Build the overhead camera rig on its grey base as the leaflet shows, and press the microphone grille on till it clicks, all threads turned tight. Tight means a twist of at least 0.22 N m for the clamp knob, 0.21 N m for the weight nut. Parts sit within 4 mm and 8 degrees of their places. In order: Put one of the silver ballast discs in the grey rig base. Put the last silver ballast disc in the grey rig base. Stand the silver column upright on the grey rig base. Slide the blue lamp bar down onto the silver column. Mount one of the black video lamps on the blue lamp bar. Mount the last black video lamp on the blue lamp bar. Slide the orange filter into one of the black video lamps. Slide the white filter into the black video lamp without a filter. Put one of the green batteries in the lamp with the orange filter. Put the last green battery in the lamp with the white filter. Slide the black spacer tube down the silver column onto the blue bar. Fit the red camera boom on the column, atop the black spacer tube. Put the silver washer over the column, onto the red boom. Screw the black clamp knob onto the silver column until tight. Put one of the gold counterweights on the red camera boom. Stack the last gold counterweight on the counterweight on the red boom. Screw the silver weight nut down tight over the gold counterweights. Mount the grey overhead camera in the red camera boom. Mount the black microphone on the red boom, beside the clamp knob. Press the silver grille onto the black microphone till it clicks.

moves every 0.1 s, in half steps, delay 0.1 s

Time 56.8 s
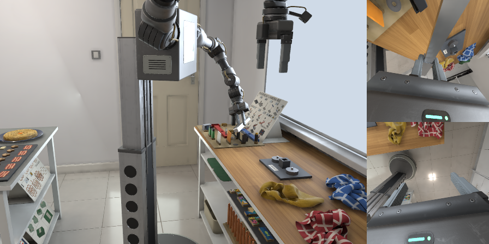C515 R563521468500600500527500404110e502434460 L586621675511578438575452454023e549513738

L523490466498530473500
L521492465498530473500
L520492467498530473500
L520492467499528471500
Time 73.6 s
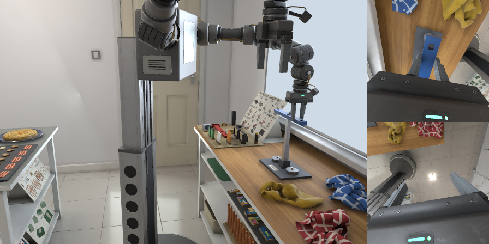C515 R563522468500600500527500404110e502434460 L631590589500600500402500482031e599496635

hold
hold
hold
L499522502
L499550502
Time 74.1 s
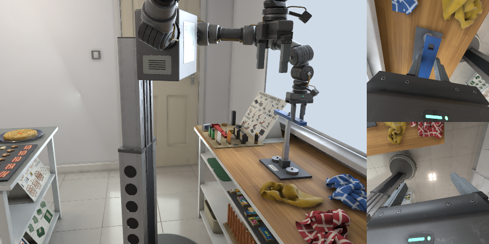C515 R563521468500600500527500404110e502434460 L631590589500600500402500482031e599496635

L497572501
L500576500
L500580500
L500578500
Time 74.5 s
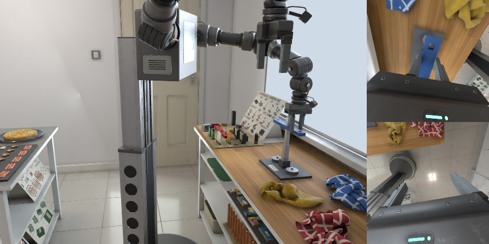C515 R563522468500600500527500404110e502434460 L631604590500600500402500482031e598504633

L499576502
L498570499
L499556502
L500536500
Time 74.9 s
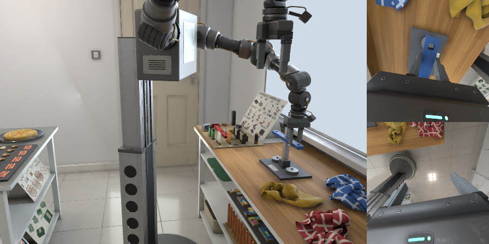C515 R563522468500600500527500404110e502434460 L631621590500600500402500482031e593518626

L500518500
hold
hold
hold
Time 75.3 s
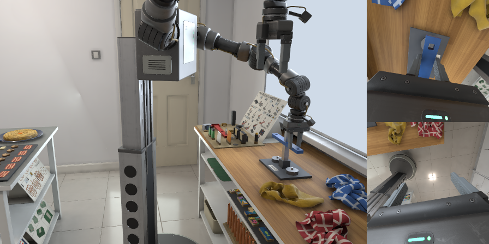C515 R562521468500600500527500404110e502434460 L631623589500600501402500482031e592520625

hold
L502500501500500500510
hold
hold
hold
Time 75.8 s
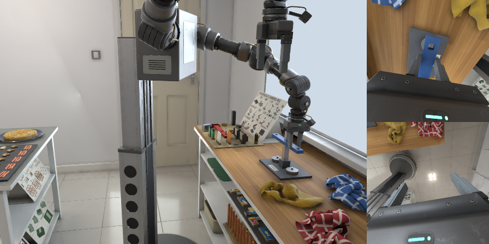C515 R563522468500600500527500404110e502434460 L631623589500600501402500482041e592520625

L499500502
hold
hold
hold
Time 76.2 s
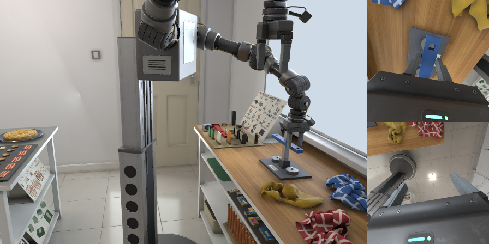C515 R563521468500600500527500404110e502434460 L631623590500600501402500482041e592520625

L500476500
L498448499
L497418501
L491402505
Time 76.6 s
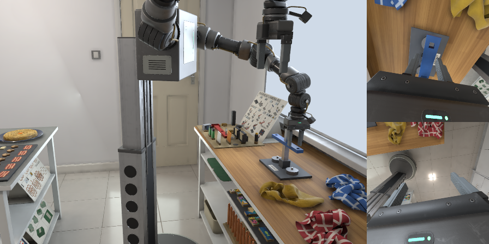C515 R563522468500600500527500404110e502434460 L631616589500600501402500482041e596513629

L483392510
L472390514
L463392521
L452402528
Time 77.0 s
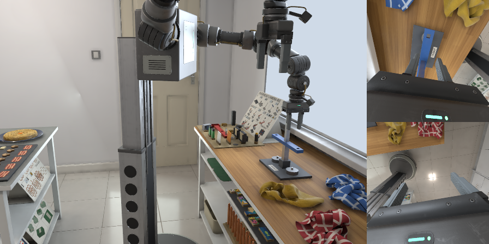C515 R563522468500600500527500404110e502434460 L627595592501600500402501482041e600497641

L440412540
L429424551499500502497e501426576
L423442561e496434576
L417460569501500503496e494456578
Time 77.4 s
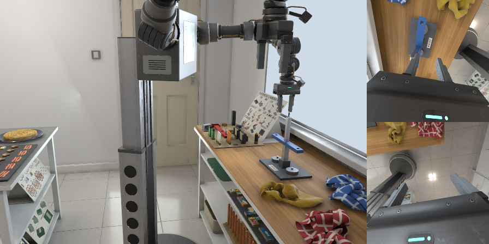C515 R563522468500600500527500404110e502434460 L615578600501600500402501482039e600483656

L416482578e492482581
L420498584
L424512590
L430522590
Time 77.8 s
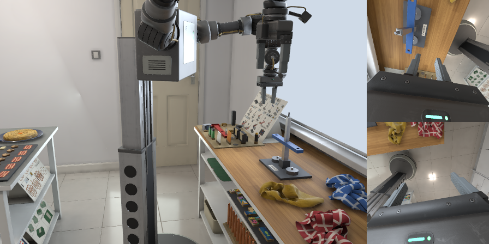C515 R562522468500600500527500404110e502434460 L599575615501600500402501482037e599481673

L437534593
L445542596499500502497
L454548596
L461552594e467538586
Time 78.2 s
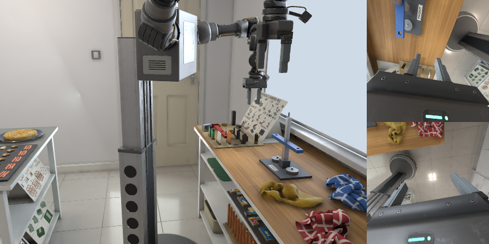C515 R563521468500600500527500404110e502434460 L587582634500600500402500482037e594488691

L469556595502500501497
L478558595502500501497
L483562597
L492562596
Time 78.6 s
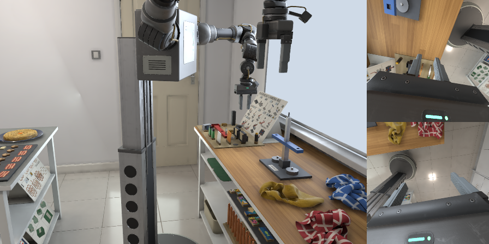C515 R563522468500600500527500404110e502434460 L581593653500600500402500482031e585496709

L499564597
L504566595e436528571
L511568593e440522562
L519568590
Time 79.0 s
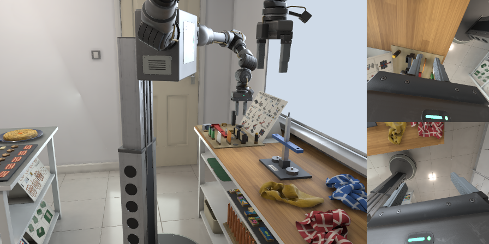C515 R563521468500600500527500404110e502434460 L581606673499600500402499482031e572503723

L526568589e452530538
L529568586e459530531
L533564581e473528517
L535560573e490522504
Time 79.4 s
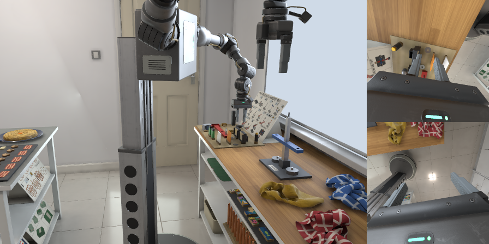C515 R563522468500600500527500404110e502434460 L585619688499600500402499482031e565507729

L531552556e500522496
L522538535e506516492
L514526519
L507516509
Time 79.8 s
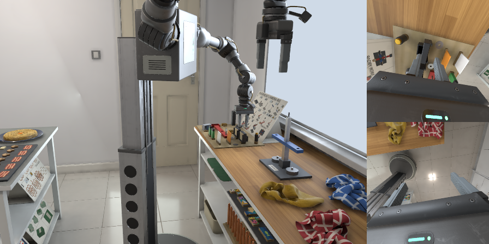C515 R563521468500600500527500404110e502434460 L592629700499600500402499482031e565512728

hold
hold
L500500500
hold
hold
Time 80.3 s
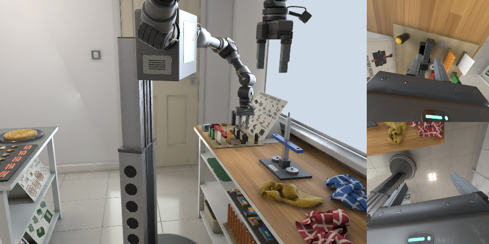C515 R563521468500600500527500404110e502434460 L592632702500600500402500482031e565513727

L501526498
L503550499498500499500
L503560499
L502550501
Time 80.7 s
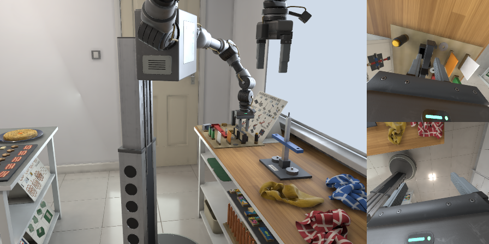C515 R563521468500600500527500404110e502434460 L593639701500600500402500482031e567518724

L500530500
L498510499501500498500
hold
L498498499500500500493
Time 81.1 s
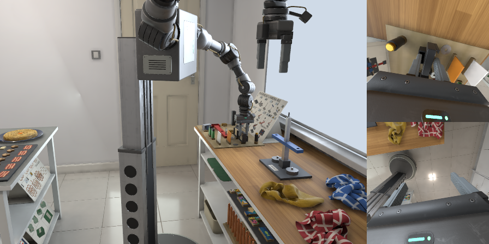C515 R563521468500600500527500404110e502434460 L593643701500600500402500482031e568521723

L500500500500500500500
hold
hold
hold
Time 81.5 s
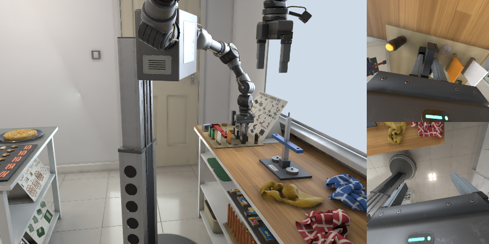C515 R563521468500600500527500404110e502434460 L593643701500600500402500482024e568521723

L500500500500500500476
hold
hold
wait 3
L500480500
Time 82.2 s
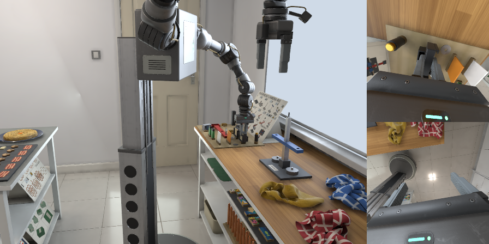C515 R563521468500600500527500404110e502434460 L593643701500600500402500482017e568521723

L501460498
L508448492
L518446482
L532440464
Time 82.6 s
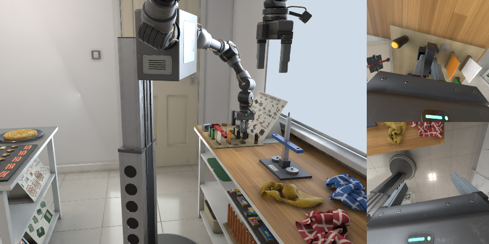C515 R563521468500600500527500404110e502434460 L594636700500600500402500482017e567515725

L544430447
L550422436e536462476
L553420431
L549422429
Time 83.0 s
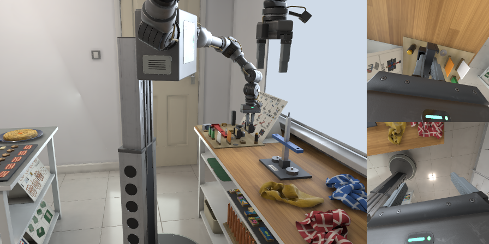C515 R563521468500600500527500404110e502434460 L603621690501600500402500482017e573508722

L548422427
L543424427
L544424425
L541426422
